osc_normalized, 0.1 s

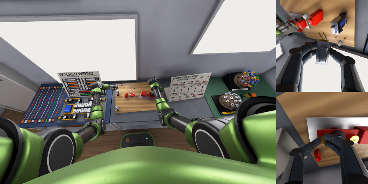R 550 -244 813, 1 1 -100, 23 97 1, 7, tips 0 -11 143, 12 12 145, -12 14 146. L 632 193 878, 25 -73 -63, 51 66 -56, 13, tips 0 15 145, 12 -14 146, -12 -15 146. Base. Camera 97 -4 1703, 49 -4 -87, -8 -100 0

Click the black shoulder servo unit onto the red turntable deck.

[-0.001, 0.001, 0.003, 0.001, 0.002, -0.232, 1.00, 0.000, 0.000, 0.000, 0.000, 0.000, 0.000, 0.000, 0.000, 0.000, 0.000, 0.000, 0.000, 0.000, 0.000, 0.000, 0.99, 0.000, 0.000, 0.000, 0.000, 0.000, 0.000, 0.000, 0.000, 0.000, 0.000, 0.000, 0.000]
